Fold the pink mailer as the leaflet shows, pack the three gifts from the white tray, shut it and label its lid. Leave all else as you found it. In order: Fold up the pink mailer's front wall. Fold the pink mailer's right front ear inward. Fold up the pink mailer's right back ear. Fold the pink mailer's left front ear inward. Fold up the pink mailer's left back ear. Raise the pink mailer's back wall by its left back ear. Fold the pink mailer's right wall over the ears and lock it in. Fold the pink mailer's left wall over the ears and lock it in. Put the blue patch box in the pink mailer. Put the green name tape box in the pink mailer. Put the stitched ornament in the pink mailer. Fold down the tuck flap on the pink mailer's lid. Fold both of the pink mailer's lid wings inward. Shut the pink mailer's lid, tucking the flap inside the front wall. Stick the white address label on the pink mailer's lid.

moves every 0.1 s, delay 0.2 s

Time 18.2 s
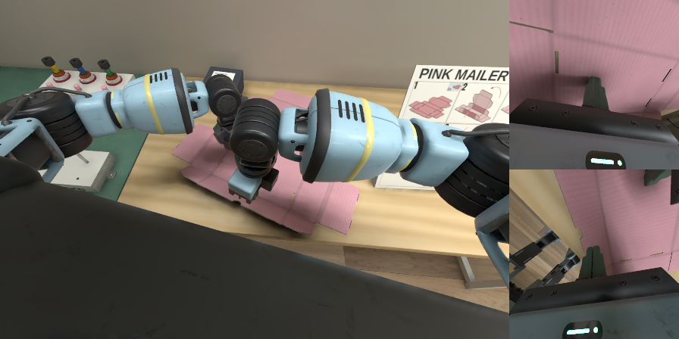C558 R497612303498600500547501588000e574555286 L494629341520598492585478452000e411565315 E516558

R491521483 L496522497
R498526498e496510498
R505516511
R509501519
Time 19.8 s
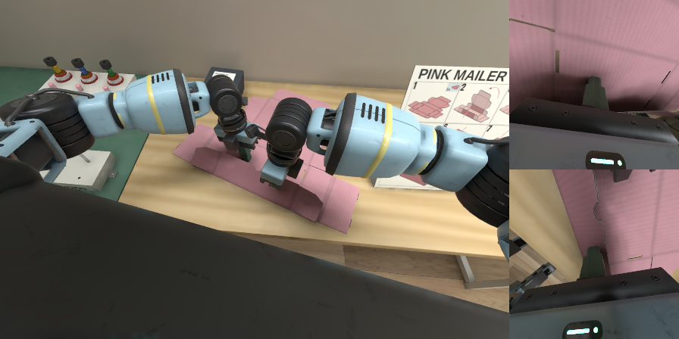C558 R513621316498600500544501590000e584557284 L495629342521597492586478454000e413566316 E516558

hold
hold
hold
hold
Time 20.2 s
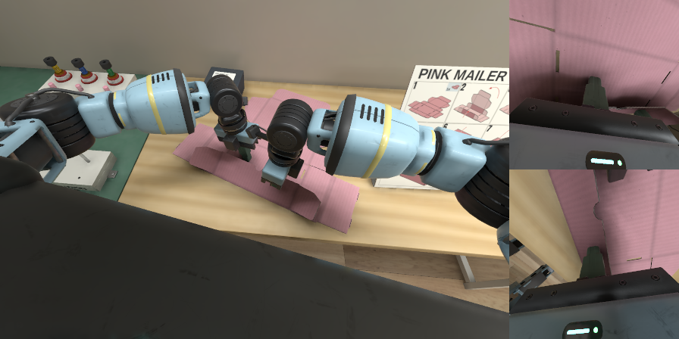C558 R513622317497600500544501590000e584558284 L495629342521598492586478454000e413566316 E516558

R511516506
R511519505
R510518505
hold
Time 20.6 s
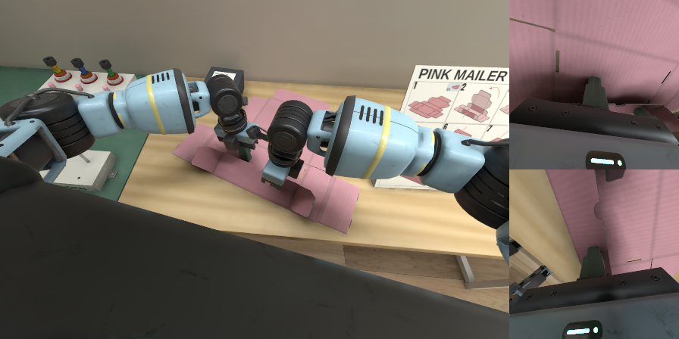C558 R513624318497600501544500590000e584558284 L495629342521598492586478455000e413566316 E516558

hold
hold
hold
hold
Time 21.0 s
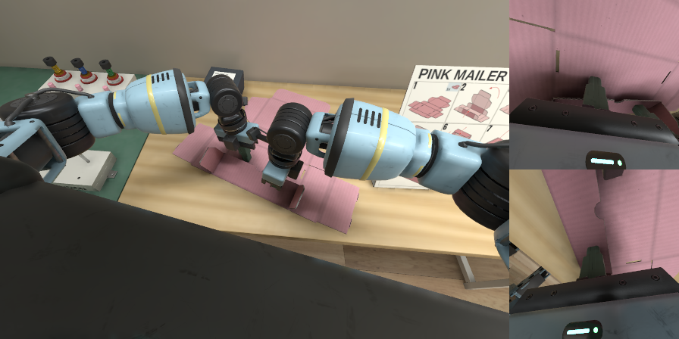C558 R513625318498600501544500590000e583559284 L494629342520598492586478455000e413566316 E516558

R508501497
R506489490499503498500
R501483477499510500500
R494481465501518504500
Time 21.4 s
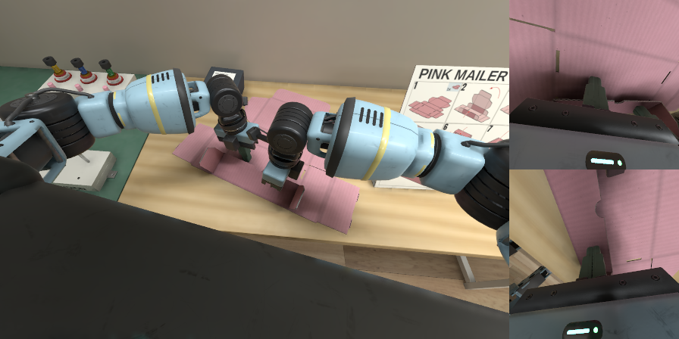C558 R514623316499600501545500589000e584558283 L495629342520598491586478455000e413565316 E516558

R493488458501526506500
R497497459501530508500e521510487
R509510466500531510500
R521519474500531511500
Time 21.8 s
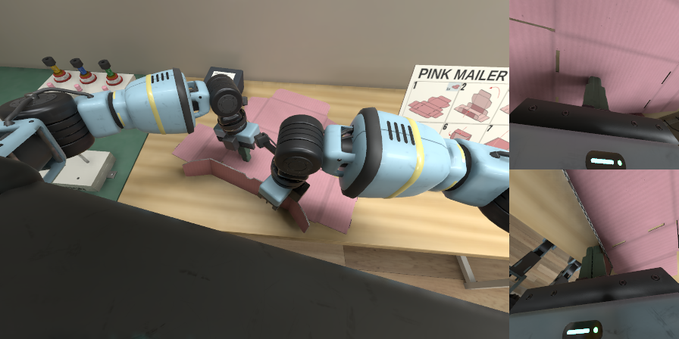C558 R512616301492600504569502572000e590559281 L494629342520598491586478455000e412565316 E516558

R531521485499531510500
R536517495497531509500
R536508512495531507500
R532500528494531505500
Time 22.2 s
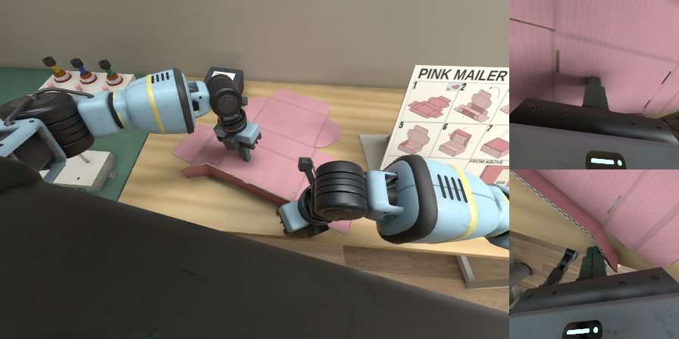C558 R522623291481598511593515534000e605567269 L494629342520598491586478455000e412565316 E516558

R518495540493531504500e503495500
R502496543492531504500
R484497541493530503500
R471499533494526503500
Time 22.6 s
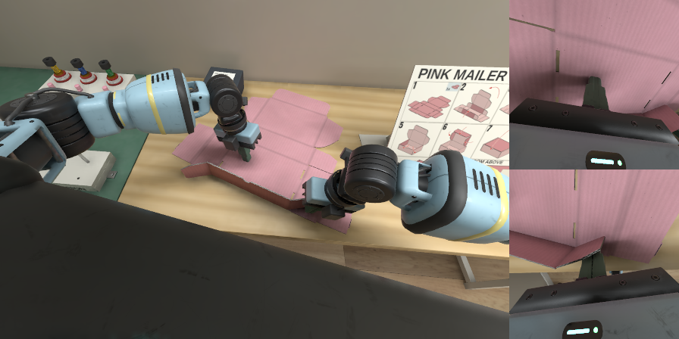C558 R532623302478597512596523487000e613568260 L494629342520598491587478455000e412565316 E516558

R462501519497516502500
R460503506499506501500
R466504496500501500500e476504513
R476504493
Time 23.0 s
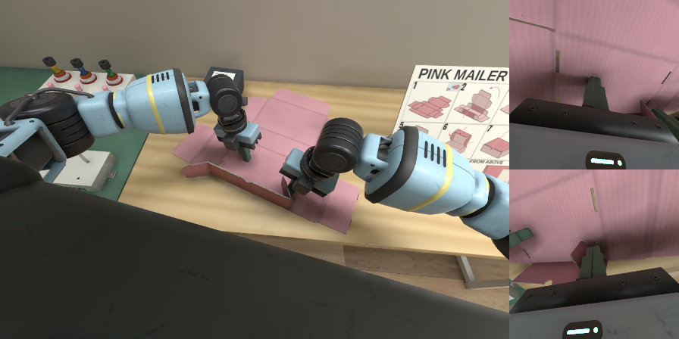C558 R519622313478597511586524456000e601571270 L494629342520598491587478455000e412565316 E516558

R487503495
R497502500
R508500508
R520498518
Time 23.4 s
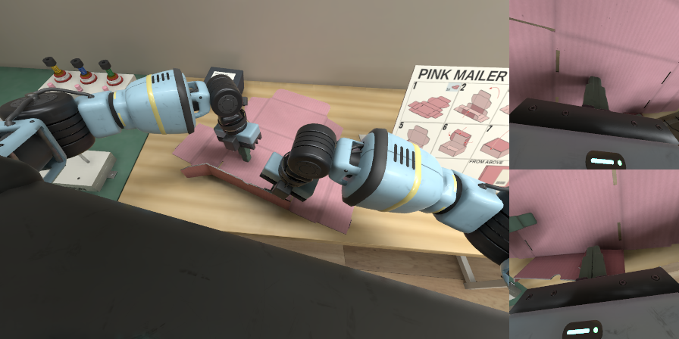C558 R511623311479597512586524456000e593572274 L494629342520598491587478455000e412565316 E516558

R534495529499500500500
R544494533499500499500
R553497530497500495500
R558502522495500492500e517484496
